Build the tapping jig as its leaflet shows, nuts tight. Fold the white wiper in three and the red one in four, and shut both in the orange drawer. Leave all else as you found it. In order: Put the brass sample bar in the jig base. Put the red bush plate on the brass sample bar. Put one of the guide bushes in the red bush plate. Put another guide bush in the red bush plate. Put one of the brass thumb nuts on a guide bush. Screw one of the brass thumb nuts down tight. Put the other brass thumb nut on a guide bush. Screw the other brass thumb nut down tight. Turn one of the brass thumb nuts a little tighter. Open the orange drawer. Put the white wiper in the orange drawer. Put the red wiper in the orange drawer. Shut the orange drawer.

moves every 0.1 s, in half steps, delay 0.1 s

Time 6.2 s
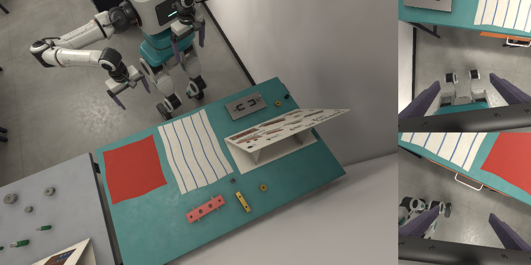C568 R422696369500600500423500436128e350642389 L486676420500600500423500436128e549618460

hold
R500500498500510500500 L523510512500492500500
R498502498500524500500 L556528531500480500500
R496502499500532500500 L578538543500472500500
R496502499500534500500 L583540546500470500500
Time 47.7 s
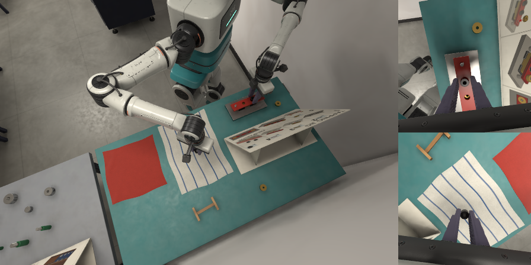C568 R494699306500600500410500543021e425625335 L563711377501600500541500409040e594633445

L500498500
hold
R512498516500506500500e503508495 L508482500500498500500
R530496547500514500500e512514487 L521454504500494502500
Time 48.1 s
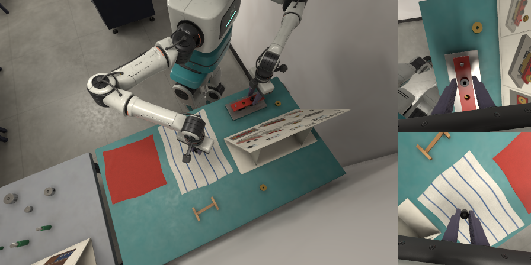C568 R494699307500600500410500544021e425625335 L563710377501600500541500409040e594633445

R545494568500518502500 L532450508500484502500
R550494573500520500500 L537468509500474500500
R550496573502520500500 L540486508502468500503
R552498571502520500500 L545494511502466500500
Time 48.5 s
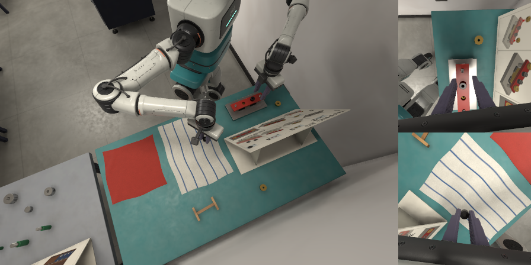C568 R504698321500600499417500556021e429627331 L571702378500600500554500416040e597628448

R553498569502520500500 L550498512500466500504
R555500570502520500500 L551500512500466500500
R555500568502520500500 L551500512500466500500
R557500566500520500500 L551500510500466500500
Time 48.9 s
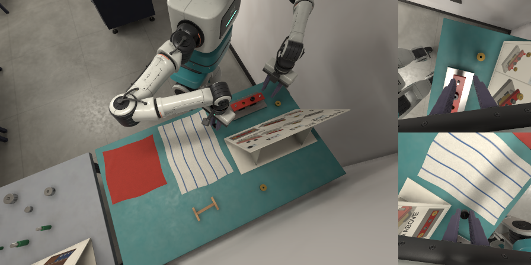C568 R516698337500600500426500568021e441632322 L582701381500600500574500433044e600628453

R559502565500520500500 L553500509500466500503
R562504563502520498500 L553500511500468498500
R562506561502520498500e610532481 L551500512500468498500
R562506561500520500500e614530487 L551498512500466500500
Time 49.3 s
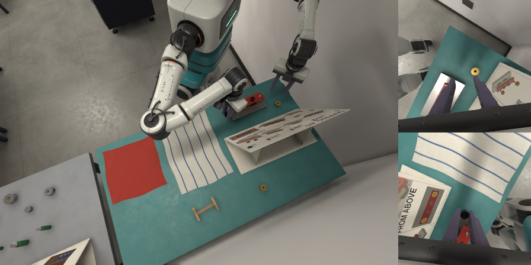C568 R530699351500600500438500578021e463641313 L593701383500600500589500454047e603628457

R564506560500520500500e614526497 L553498511500466500500
R564506560502520500500 L553500511500466500500
R564506560500520498500 L551500512500466500504
R564506560500520498500 L551500512500466498500
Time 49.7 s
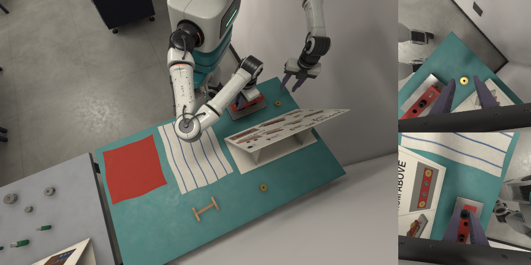C568 R544700364499600500450499587021e489647312 L605701386499600500598501480047e604628460

R548506545500516500500 L551500512500466498505
R523502520 L551498512500466500500
R505500503502502498500 L539498508500476500500
L517500503500490500500
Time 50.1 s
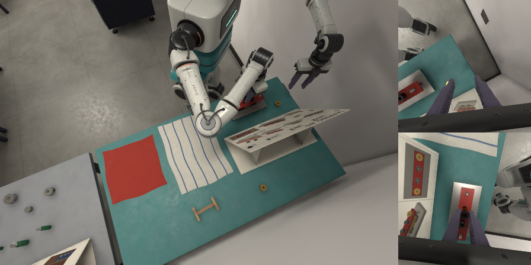C568 R552701372499600500459500591021e506650316 L617701388500600500600500505052e605628462

hold
hold
L500500500500500498500
hold
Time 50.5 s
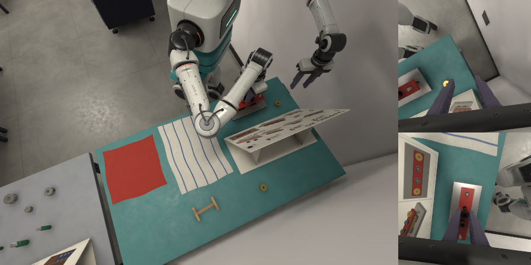C568 R552701372500600500459500591021e505650316 L618701388500600500600500508052e605629462

hold
R498512500
R498522500
R498520500
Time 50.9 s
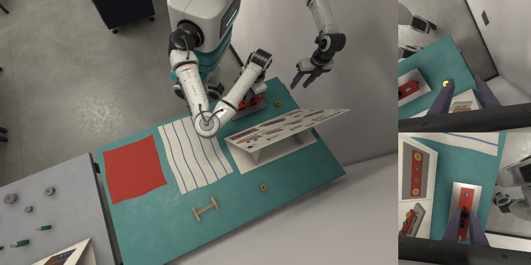C568 R552703372500600500459500591021e505650316 L618701389500600500600500508052e606628463

R500516500
R500516500
R500514498
hold
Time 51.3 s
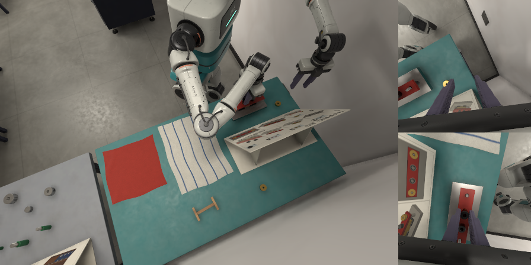C568 R552707372500600500459500591021e504652316 L618701389500600500600500508052e606628463

R500502500
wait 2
R500502500
R500506500
R500508500
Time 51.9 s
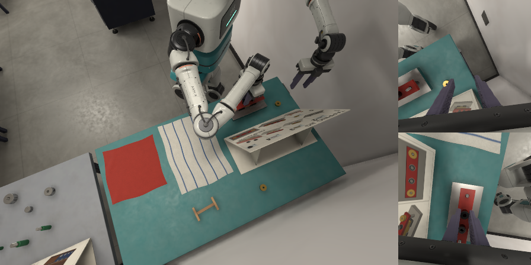C568 R552707372500600500459500591021e503653316 L618701389500600500600500508052e606628463

R500508500
R500510500
R500512500
R500508500
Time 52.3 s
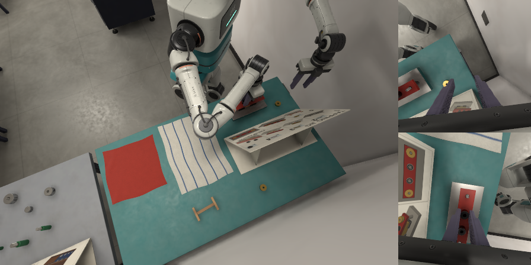C568 R552710372500600500459500591021e503654316 L618701389500600500600500508052e606628463

hold
hold
R500502500500500500519
hold
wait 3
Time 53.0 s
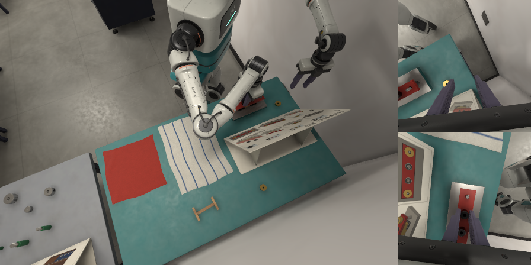C568 R552710372500600500459500591022e503654316 L618701389500600500600500508052e606628463

hold
R490482492 L495500497500492500500
R472452475500498500500 L491500494500478500500
R452446457500496500503 L486500491500468500500
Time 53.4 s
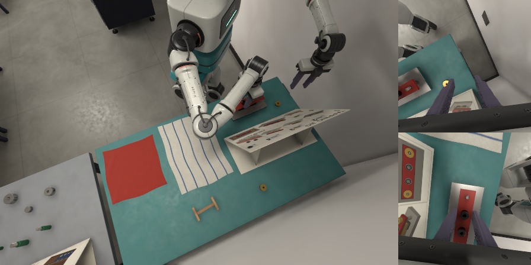C568 R551709371500600500459500591040e502653316 L617701388500600500599500510052e605628462

R433468442500494500500 L486502491500466500500
R425486434500494500504 L486502491500466500500
R422494430500494502500 L486502491500466500500
R422496430500494502500 L486502491500466500500
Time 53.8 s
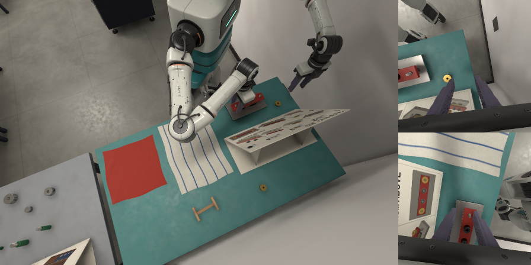C568 R538701359501600500455500589044e481646311 L614701386500600500594500535052e605628461

R426498428498494500500 L486502493500466500500
R427498425498494500503 L488502492500466500500
R429498425500496502500 L488502492500466500500
R431498423500496502500e399460556 L486502491500466500500
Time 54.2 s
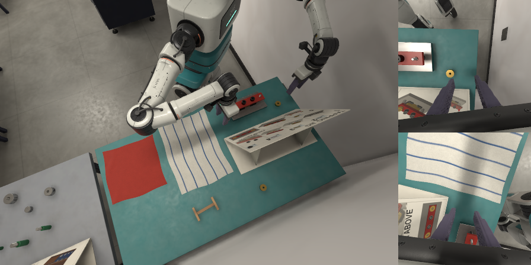C568 R521700343501600500451501587047e450635317 L611702384500600500581500558052e604628459

R432498420500494500500e412472559 L486502491500466500500
R434498418500492500504e434474555 L486502491500466500500
R436500417498492502500 L488500492500466500500
R436500417498494502500 L488502492500466500500
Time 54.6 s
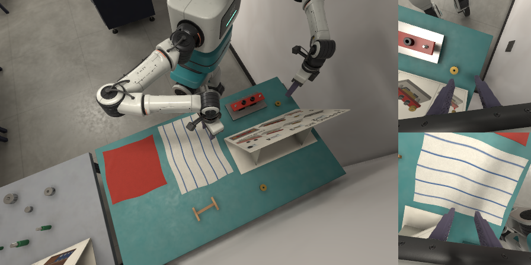C568 R505700326501600501447500585051e430628330 L608702382500600500563500578052e602628457

R438500417498494500500 L486502491500466500500
R452500436 L486502491500466500500
R479500470498498500500 L486502491500466500500
L488502490498466500500
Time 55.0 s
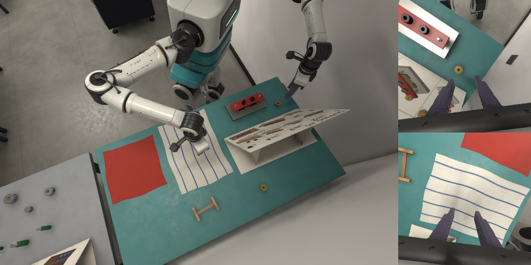C568 R492700309501600501444500583051e423624338 L605702380500600500540500592052e601628455

L488502490498466500500
R500500500 L486502491500466500500
L484502491500466500500
L489500494500474500500
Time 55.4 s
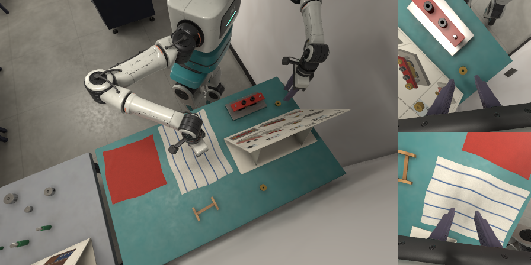C568 R492700308500600500444500583051e423623338 L602703378500600500514500599052e600627453

hold
L500500500500498502500
hold
hold
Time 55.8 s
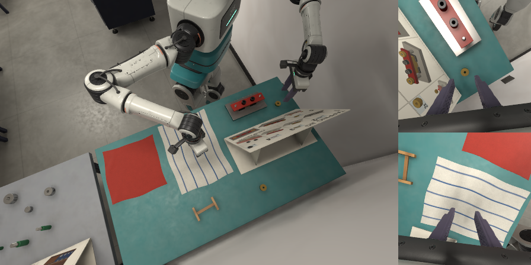C568 R492700308500600500444500583051e423623338 L601703378500600500502500600052e600627453

L498530500
L498558500
L498568500
L500564500
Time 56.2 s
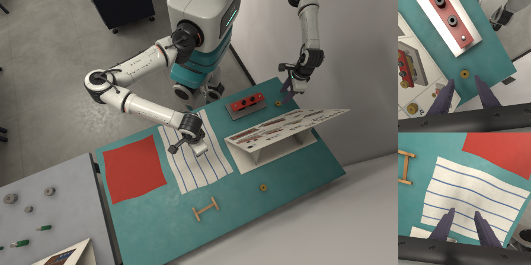C568 R492700308500600500444500583051e423623338 L600709378499600500502500600052e600631452

L498556500
L500544500
L502536500
L500530500
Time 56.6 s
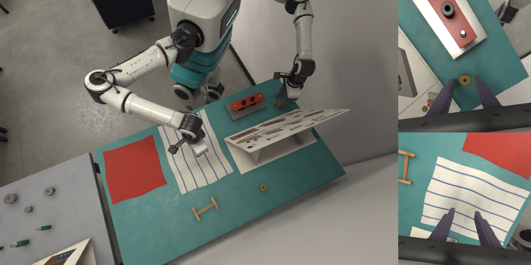C568 R492700308500600500444500583051e423623338 L600722378500600500502500600052e599637451

L500516500
L500504500
hold
L500500500500500498460
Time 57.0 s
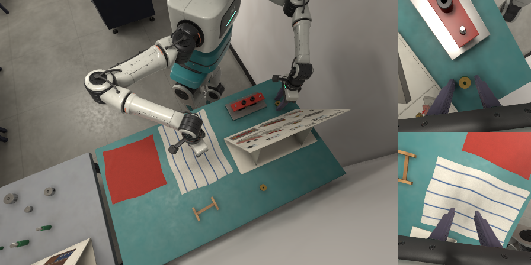C568 R492700308500600500444500583051e423623338 L600726378500600500502500600052e599640451

L500500500500500500460
L500500500500500500460
hold
L500500500500500500460
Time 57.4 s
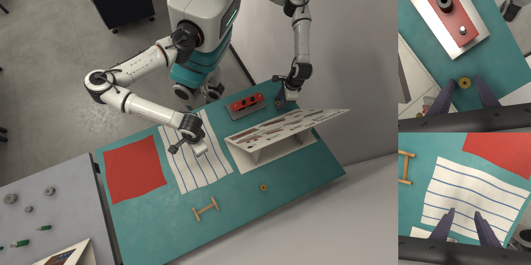C568 R492700308500600500444500583051e423623338 L600726378500600500502500600047e599640451

L500498500500500500473
hold
hold
L500500500
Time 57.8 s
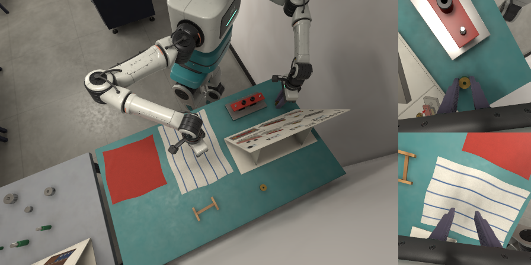C568 R492700308500600500444500583051e423623338 L600726378500600500502500600027e599639451

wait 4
L500462500
L498422500
L496408501
L486416503e499444504
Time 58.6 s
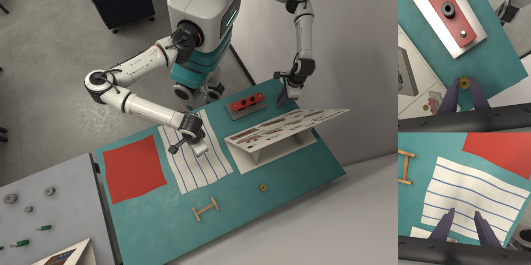C568 R492700308500600500444500583051e423623338 L600717378500600499502501600027e600635452

L462432506502502502500e497452505
L437452509502504502500
L420474510500506500500
L413490512500506500500
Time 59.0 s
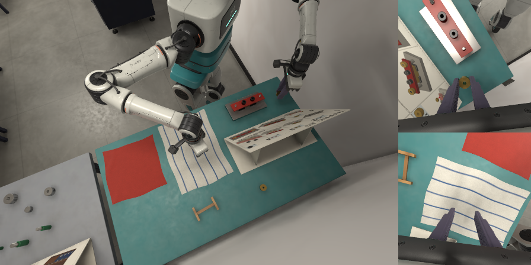C568 R492700308500600500444500583051e423624338 L592702379500600500504500600027e599625453

L411498512
L419498511500504502500
L450498506
L484500501
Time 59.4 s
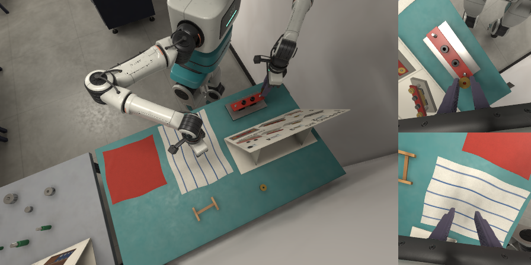C568 R492700308500600500444500583051e423624338 L573701382501600500508500600027e598621452

hold
hold
L512510500
L522522497
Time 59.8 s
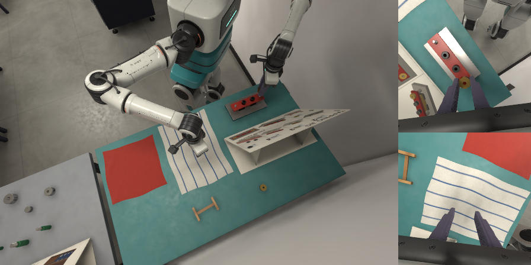C568 R492700308500600500444500583051e423624338 L571701382500600500508500600027e598621451

L516524497
L506520499
L500512500
hold
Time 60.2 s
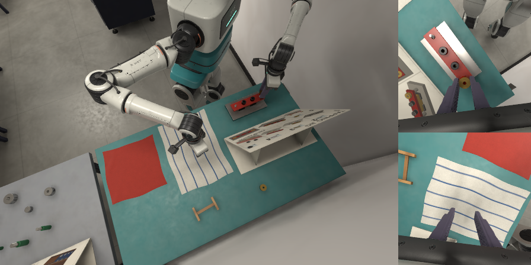C568 R492700308500600500444500583051e423624338 L574705381500600500508500600027e598624451

hold
hold
L500502500
L500506500
L500508500
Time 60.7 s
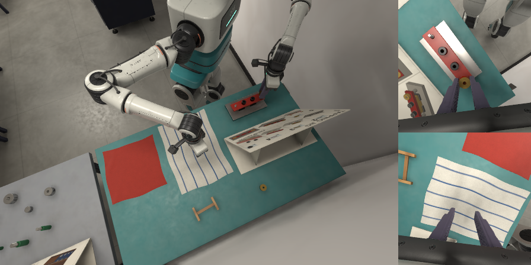C568 R492700308500600500444500583051e423624338 L574706381500600500508500600027e598624451

L500508500
L500514500
L500516500
L500510500
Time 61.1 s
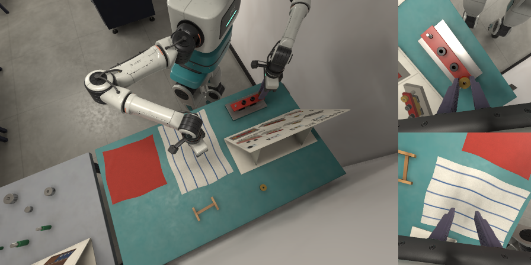C568 R492700308500600500444500583051e423624338 L574709381500600500508500600027e598626451

L500502500502500500500
hold
hold
R500500500 L502500500500544500500
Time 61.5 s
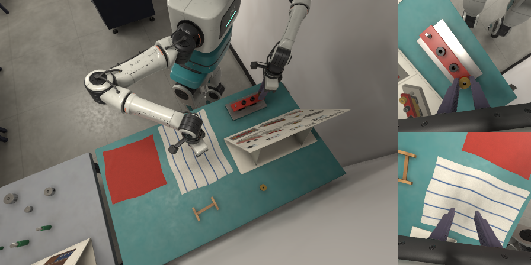C568 R492700308500600500444500583051e423624338 L574710382500600500508500600027e598626451

L502500500500590500500
L502500500500604500500
L502500500500604500500
L502500500500604500500
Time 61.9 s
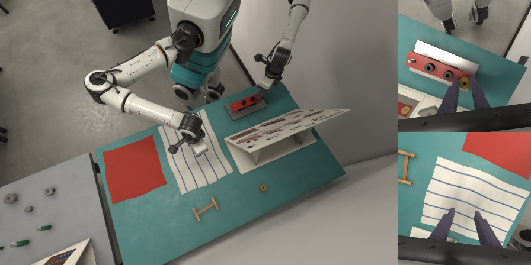C568 R492700308500600500444500583051e423624338 L574710381500600500566500575027e599628451

L502500500500604500500
L502500500500604500500
L502500500500604500500
L502500500500604500500
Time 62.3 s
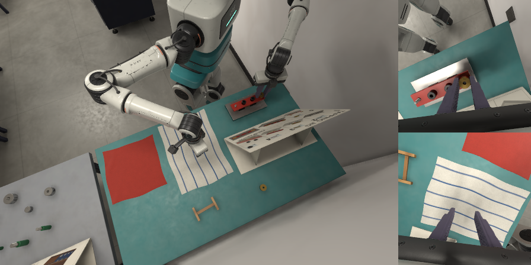C568 R492700308500600500444500583051e423624338 L574710381500600500600500505027e599630451

L502500500500604500500
L502500500500604500500
L502500500500604500500
L502500500500604500500
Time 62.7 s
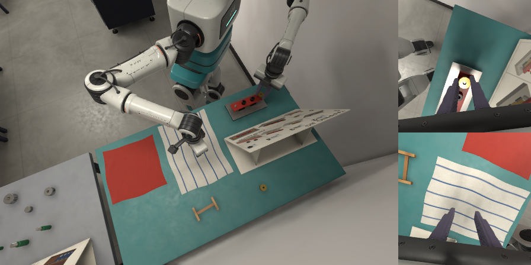C568 R492700308500600500444500583051e423624338 L573710381500600500573500431027e599631451

L502500500500604500500
L502500500500606500500
L502500500500606500500
L502500500500604500500
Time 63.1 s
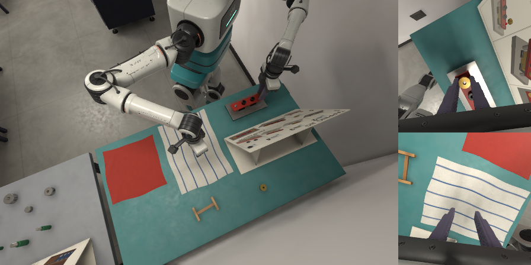C568 R492700308500600500444500583051e423624338 L573710382500600500500500400027e599633451

L502500500500604500500
L502500500500604500500
L502500500500604500500
L502500500500604500500
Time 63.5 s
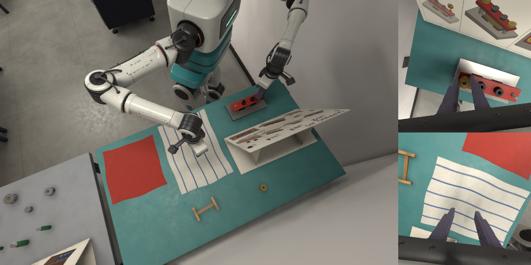C568 R492700308500600500444500583051e423624338 L573710382500600500429500430027e599634452

L502500500500604500500
L502500500500604500500
L502502500500598500510
L502502500500560500509
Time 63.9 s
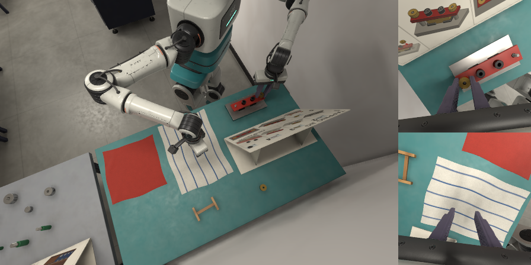C568 R492700308500600500444500583051e423624338 L574710382500600500400500502027e600635452

L502500500500520500500
hold
hold
hold
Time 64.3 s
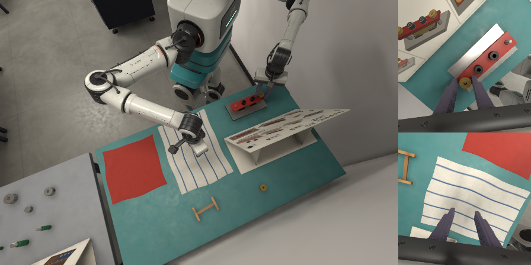C568 R492700308500600500444500583051e423624338 L574710382500600500402500520036e600635452

hold
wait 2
L500500498500454500500
L500500498500408500500
L500500500500394500500
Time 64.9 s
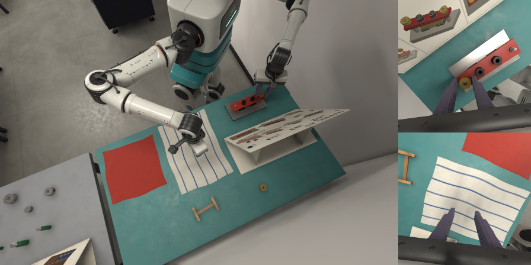C568 R492700308500600500444500583051e423624338 L574710381500600500400500495036e600635452

L500500500500394500500e497488496
L500500500500394500500
L500500500500392500500
L500500502500392500500
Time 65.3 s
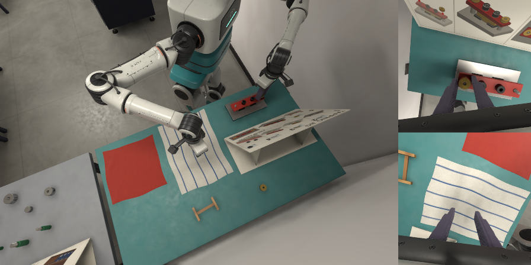C568 R492700308500600500444500583051e423625338 L574710381500600500435500424036e599633451

L500502502500394500500
L500500500500394500500
L500500498500394500500
L500500500500394500500
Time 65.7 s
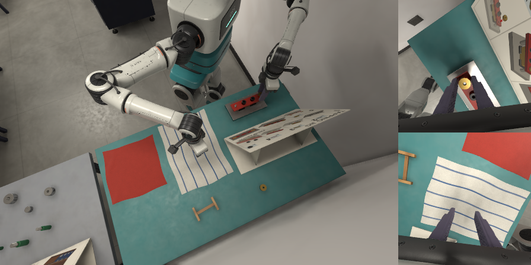C568 R492700308500600500444500583051e423625338 L574710381500600500512500401036e599632451

L500500500500392500500
L500500500498392500500
L500500500498394500500
L500500500500394500500
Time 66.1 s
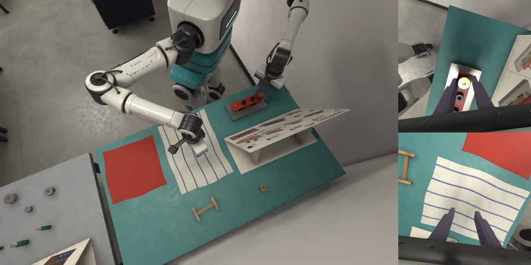C568 R492700308500600500444500583051e423625338 L574710381500600500581500442036e599631451

L500500500500394500500
L500500500500394500500
L500500500500392500500
L500500500500392500500
